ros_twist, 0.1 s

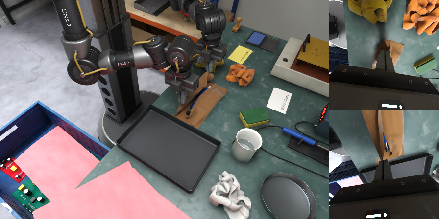R 381 -145 94, 10 -1 -99, 99 0 10, 2. L 386 59 94, 9 5 -99, 100 -1 9, 2. Base. Camera 637 -634 741, -35 51 -79, 83 56 0

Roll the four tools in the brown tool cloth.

right_twist: {linear: {x: -0.008, y: -0.003, z: 0.000}, angular: {x: 0.03, y: -0.02, z: 0.00}}
right_gripper: {position: 0.003}
left_twist: {linear: {x: -0.010, y: 0.000, z: -0.001}, angular: {x: 0.00, y: 0.00, z: 0.00}}
left_gripper: {position: 0.003}
cmd_vel: {linear: {x: 0.000, y: 0.000}, angular: {z: 0.00}}
